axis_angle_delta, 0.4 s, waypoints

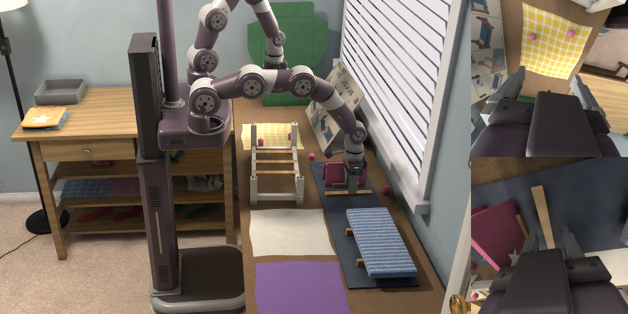R 573 -219 810, 1 0 -100, -5 -100 0, 48. L 362 286 993, 0 -1 -100, -100 -1 0, 94. Base. Camera 50 -1794 1876, 6 86 -50, 100 -8 -2

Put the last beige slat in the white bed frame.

right position: 0.0 0.0 -2.6; rotation: 0.27 -0.96 -0.01 0.4
left position: 0.0 0.0 0.0
